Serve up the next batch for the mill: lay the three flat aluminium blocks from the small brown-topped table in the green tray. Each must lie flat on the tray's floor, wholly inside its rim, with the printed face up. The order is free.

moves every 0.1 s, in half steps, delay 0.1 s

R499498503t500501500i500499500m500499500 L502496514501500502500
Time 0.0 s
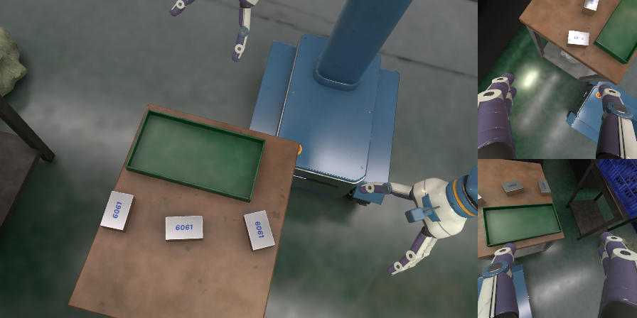C567 R498655386447573457418469547126t500425646i512574647m488574647e492555375 L579665290459591491472497596126t500575645i512426647m488426647e619537331

R497500497t500512500i500488500m500488500 L498494516
R489498485
R476496467497498499500t500510499i500490499m500490499
R465496452497496497500t500507499i500490499m500490499
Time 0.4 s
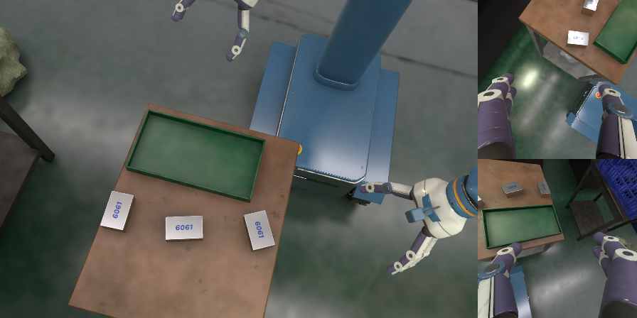C567 R497655385447573457418468547112t500435646i512564647m488564647e491553375 L579665290458591492472496596126t500575645i512426647m488426647e619538331

R454494437493492494500t500506500i500489500m500489500
R450492426490488491500t500506500i500488500m500488500
R442492419489486490500t500506500i500488500m500488500
R440492415489484490500t500507500i500488500m500488500
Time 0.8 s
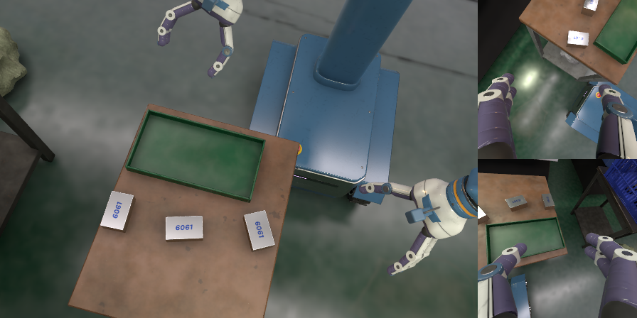C567 R489654371452573451414473544092t500442646i512552647m488552647e481542386 L579665290458591492472495596126t500575645i512426647m488426647e619538331

R441490417489484490500t500508500i500495500m500495500
R441490417487484490500t500509500i500495500m500495500
R442490419487486490500t500509500i500498500m500498500
R441490417489486490500t500501500i500497500m500497500
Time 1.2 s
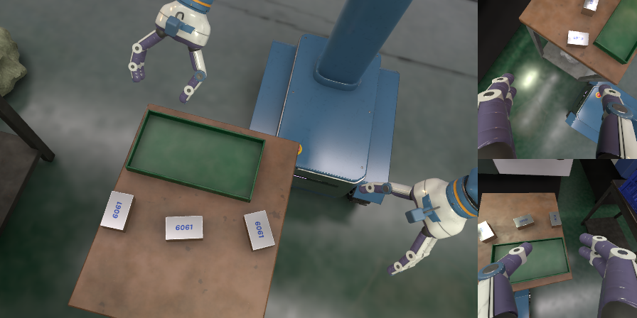C567 R477653353463571441409483537074t500451646i512542647m488542647e475535399 L579665290458591492472496596126t500575645i512426647m488426647e619538331

R441488417489486490500t500511499i500488499m500488499
R440488415489484490500t500503500i500497500m500497500
R443490416487484490500t500515498i500491499m500491499
R444492418489486490500t500499500i500506500m500506500
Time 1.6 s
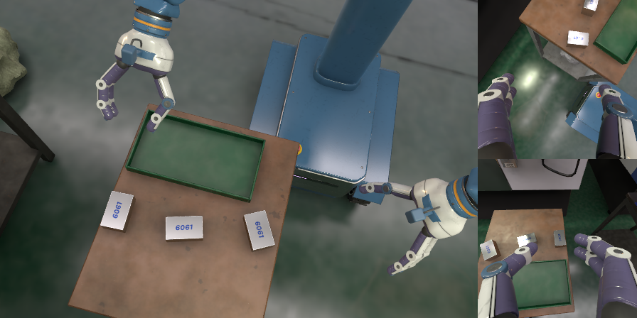C567 R466651334474568432404492528057t500460645i512534646m488534646e476532396 L579665290458591492472496596126t500575645i512426647m488426647e619538331

R449492424490488491500
R455490434493492494500
R467490451
R477492469
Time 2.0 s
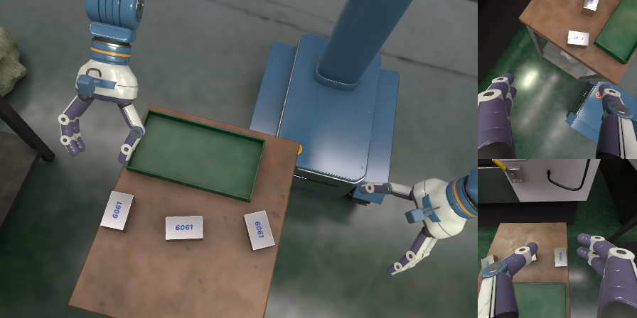C567 R455650317484565425402500520062t500460645i512539646m488539646e480535388 L579665290458591492472496596126t500575645i512426647m488426647e619538331

R486494484498500501500
R495496498
R500496504500500500500
hold
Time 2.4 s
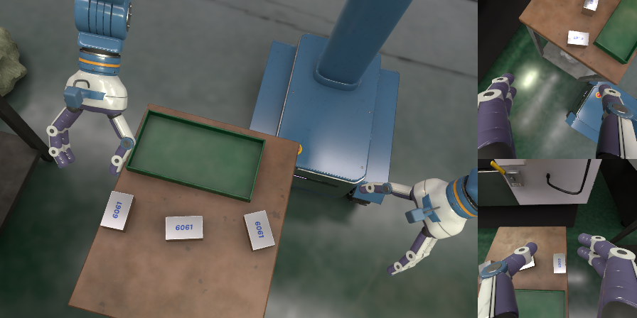C567 R452650312485564425402500519063t500460645i512540646m488540646e482537385 L579665290458591492472496596126t500575645i512426647m488426647e619538331

hold
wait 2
R500496509
R500494511
hold
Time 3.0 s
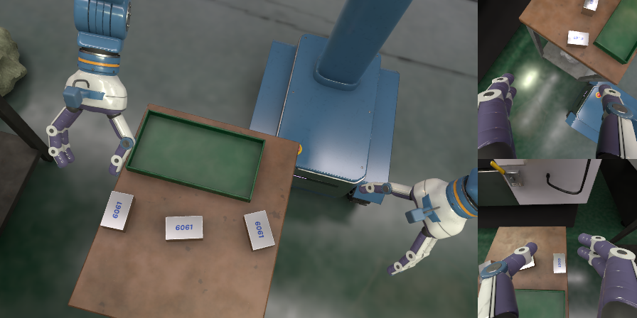C567 R452650312485564425402500519063t500460645i512540646m488540646e482537385 L579665290458591492472495596126t500575645i512426647m488426647e619538331

hold
hold
R501498506
R501504506e518530472 L502502514e508534494
R501514506e518540472 L502514514e508546494
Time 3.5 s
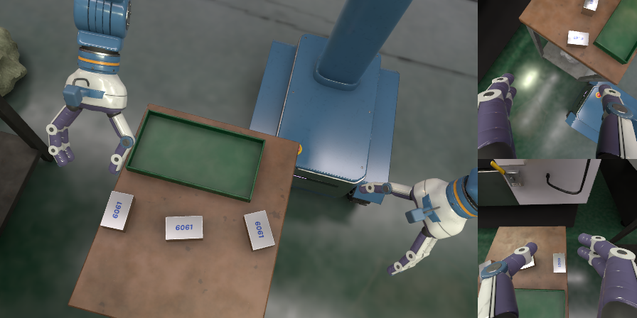C567 R452650312485564425402500519063t500460645i512540646m488540646e482537385 L579665290458591492472496596126t500575645i512426647m488426647e619538331

R501526506e518552472 L502528514e508560494
R502536504e520562471 L503536512e509568496
R502548504e521574469 L503546512498500501500e511578495
R501548506e520574471 L503546512e509578496
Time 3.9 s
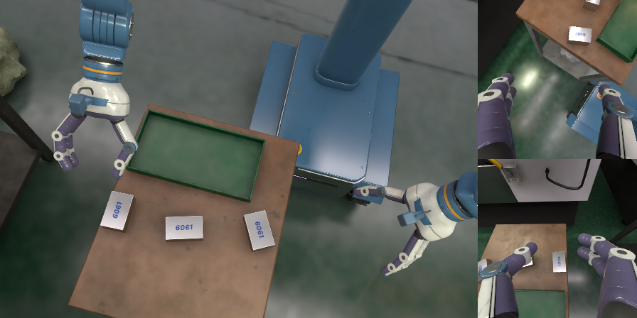C567 R452657312485564425402500519063t500460645i512540646m488540646e482543385 L579672290459591492472496596126t500575645i512426647m488426647e619544331

R501546506e518572472 L504544514e509576496
R502542505e517568475 L504542514e509574496
R502542505e517568475 L504542514e509576496
R502544505e517570475 L503544512e509576496
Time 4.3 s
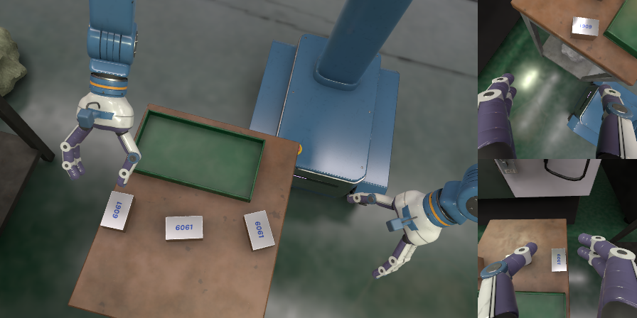C567 R452667312485564425402500519063t500460645i512540646m488540646e483553384 L579682290459591492472496596126t500575645i512426647m488426647e619554331

R501544506e517570475 L503542512e509574496
R500538504e516564477 L501538513e509570496
R501538506e516564477 L502538514e509570496
R502538505e518564477 L504538514e509568496
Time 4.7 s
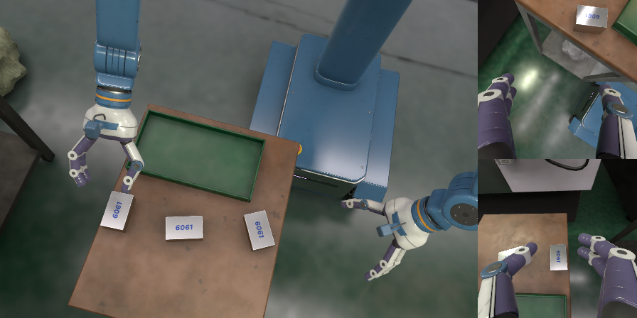C567 R452676312485564425402500519063t500460645i512540646m488540646e483562384 L578691290459591492472496596126t500575645i512426647m488426647e619563331

R502540505e517566475 L504538514e509570496
R502536504e516562477 L503536512e509568496
R500536504e516562477 L503536512e507566497
R500536504e516562477 L504534514e509566496
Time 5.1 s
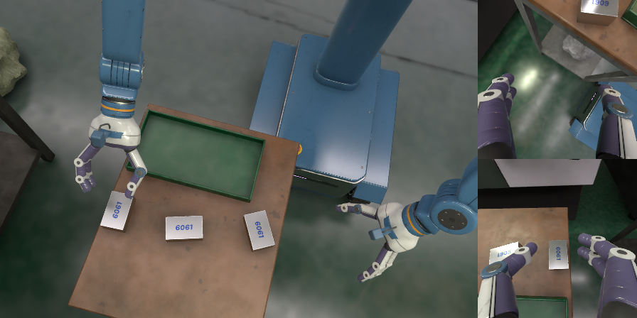C567 R452685312485564425402500519063t500460645i512540646m488540646e483571384 L579700290459591492472496596126t500575645i512426647m488426647e619572331

R502538505e516562477 L504536514e509568496
R502534505e515560480 L503534512e507566497
R500526504e512552484 L503528512e507558497
R500516504e512542484 L503516512e505546498
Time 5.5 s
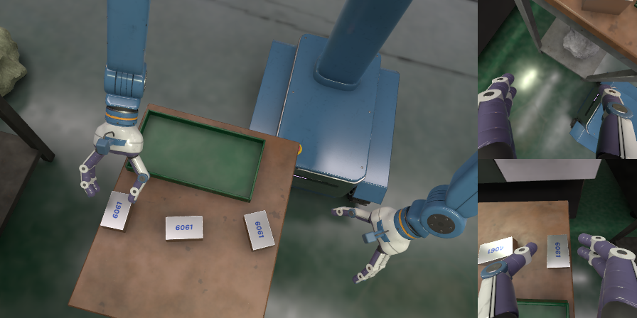C567 R452693312485564425402500519063t500460645i512540646m488540646e483579384 L579708290459591492472496596126t500575645i512426647m488426647e620580331

hold
hold
hold
hold
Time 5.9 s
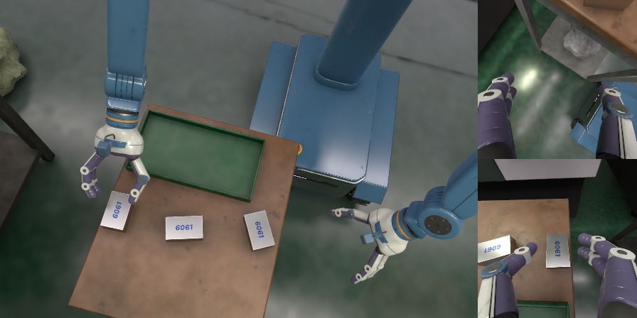C567 R452694312485564425402500519063t500460645i512540646m488540646e482582385 L579709290459591492472496596126t500575645i512426647m488426647e619583331

hold
R503510501
R503524497
R503540492
R500550491
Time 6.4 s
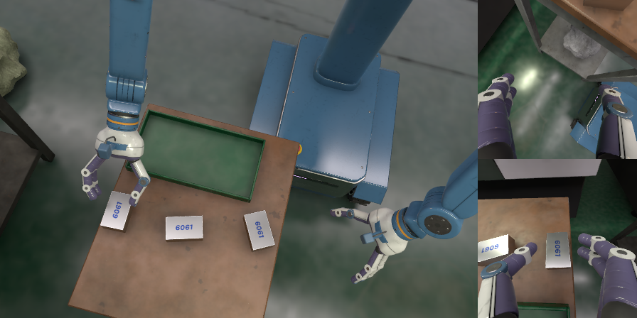C567 R452697312485564425402500519063t500460645i512540646m488540646e484584383 L579709290459591492472496596126t500575645i512426647m488426647e619583331

R501550493
R503540497
R502526499
R503518501
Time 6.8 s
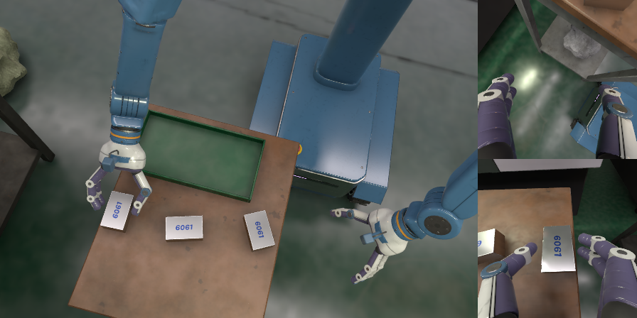C567 R452707309486564425402501519064t500459645i512540646m488540646e488595378 L579710290459591492472496596126t500575645i512426647m488426647e619583331

R502508504
hold
hold
R502484505
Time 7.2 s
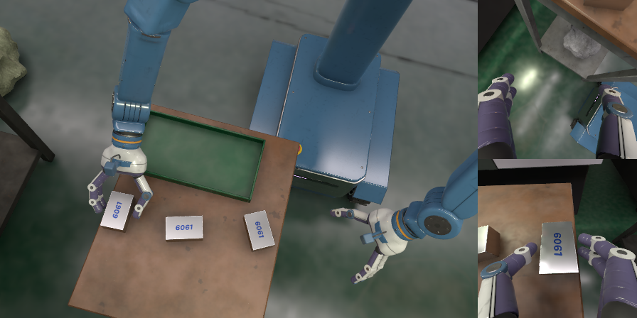C567 R452710309485564425402500519064t500459645i512540646m488540646e490599377 L579710290459591492472496596126t500575645i512426647m488426647e619583331

R502472505
R500454504
R501444506
R500438511
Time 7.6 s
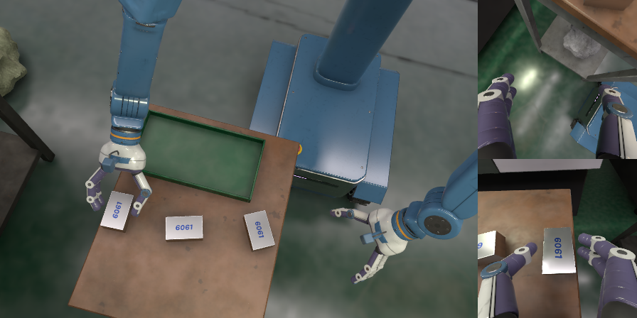C567 R452704309485564425402500520064t500459645i512540646m488540646e488594378 L579710290459591492472496596126t500575645i512426647m488426647e619583331

R503442516
R505462522
R505484522
R504496518
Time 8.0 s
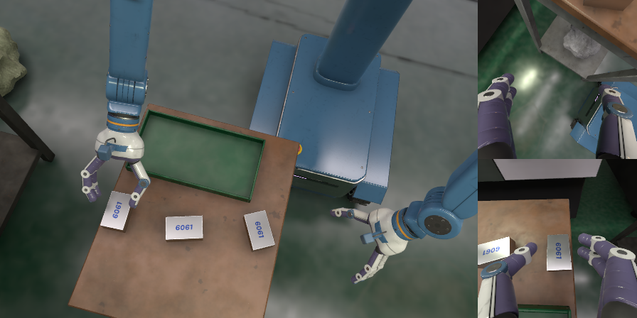C567 R452695311485564425402500520064t500459645i512540646m488540646e483583383 L579710290459591492472496596126t500575645i512426647m488426647e619583331

hold
hold
hold
R501508502
R500522500
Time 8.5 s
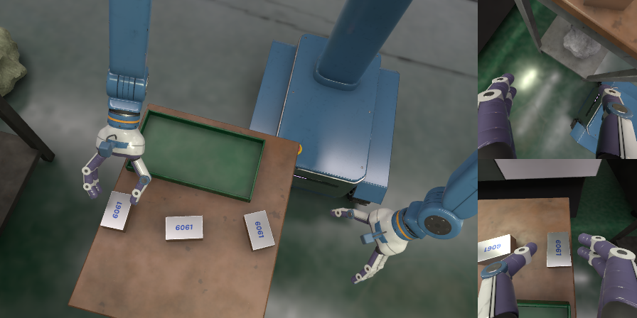C567 R452695312485564425402500519064t500459645i512540646m488540646e483582384 L579710290459591492472496596126t500575645i512426647m488426647e619583331

R500540496
R499548494499500503500
R500546496
R502538499
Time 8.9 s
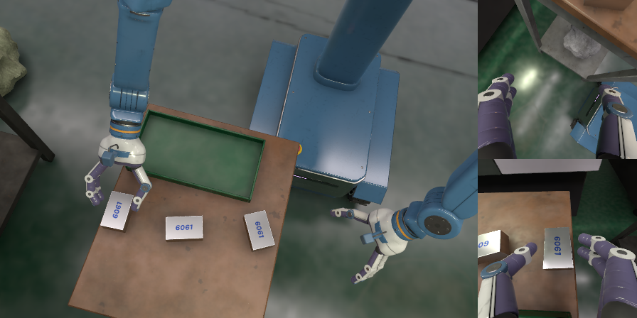C567 R452704311485564425402500519064t500459645i512540646m488540646e486590380 L579710290459591492472496596126t500575645i512426647m488426647e619583331

R500526500
R503516501
R502506504
hold
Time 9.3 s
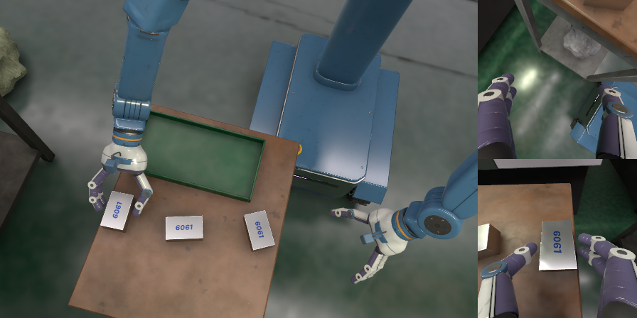C567 R452710310485564425402500519064t500459645i512540646m488540646e489598377 L579710290459591492472496596126t500575645i512426647m488426647e619583331

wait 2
Rt500512500i500488500m500488500
hold
Rt500512500i500488500m500488500
Rt500503500i500499500m500499500
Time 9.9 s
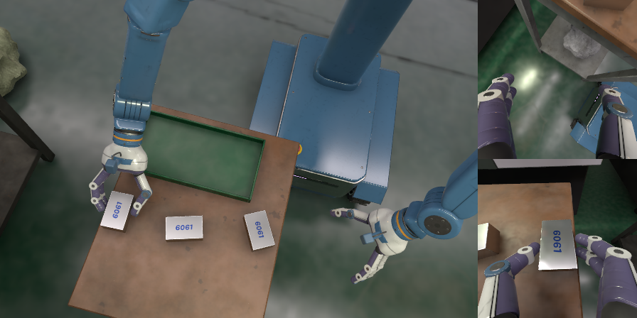C567 R452710310485564425402499519048t500467645i512533646m488532646e489598377 L579710290459591492472496596126t500575645i512426647m488426647e619583331

Rt500514496i500490498m500491498
Rt500526491i500481495m500481495
Rt500531487i500476493m500476493
Rt500530488
R502488504t500532487i500474492m500474492
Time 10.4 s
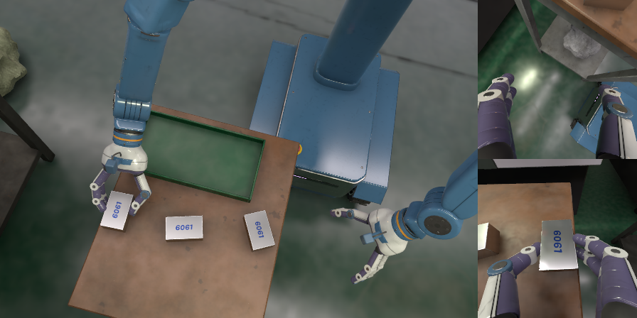C567 R452710310485564425402499519044t500470645i512531646m488531646e489598377 L579710290459591492472496596126t500575645i512426647m488426647e619583331

R502476504
R505456506t500531488
R511438515
R526432530500502500500
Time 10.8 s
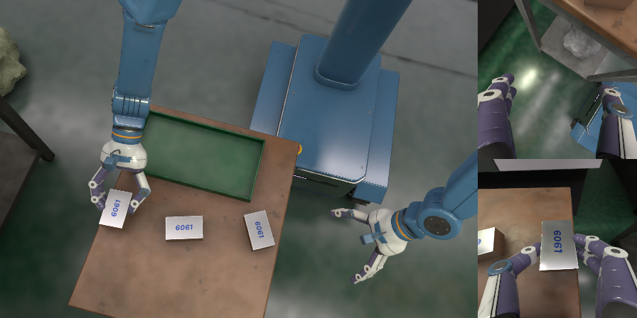C567 R452705310485564425402499520044t500470645i512531646m488531646e488594378 L579710290459591492472496596126t500575645i512426647m488426647e619583331

R548442549
R565460563500502500500
R574478572
R575490576498502501500
